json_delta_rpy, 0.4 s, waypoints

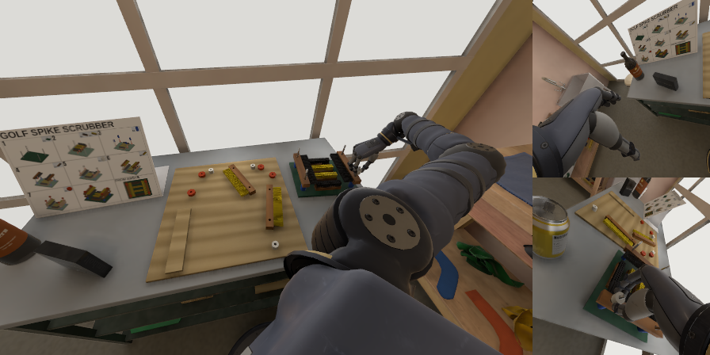R 137 -727 111, 0 0 -100, 73 68 0, 15, tips 14 31 125, 24 61 126, 7 60 125, -10 43 56, -22 42 51. L 401 303 462, 0 0 -100, -100 0 0, 96, tips 15 12 123, 21 -106 124, 4 -106 125, -13 -107 122, -28 -104 102. Base. Head -52 44. Camera 100 -65 604, 44 -57 -70, -79 -61 0

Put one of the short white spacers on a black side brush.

{"right": {"position": {"x": 0.2, "y": -0.4, "z": -20.2}, "rotation": {"roll": -0.1, "pitch": 0.0, "yaw": -0.1}, "grip": 0.00, "thumb": {"thumb_x": 1.7, "thumb_y": 15.1, "thumb_z": -4.1}, "index": {"index_x": -1.9, "index_y": -9.9, "index_z": -3.1}, "middle": {"middle_x": -0.3, "middle_y": -4.8, "middle_z": -2.1}, "ring": {"ring_x": -0.1, "ring_y": -0.6, "ring_z": 0.1}, "little": {"little_x": 0.5, "little_y": -0.4, "little_z": 0.0}}, "left": {"position": {"x": 0.2, "y": 0.1, "z": -0.1}}}
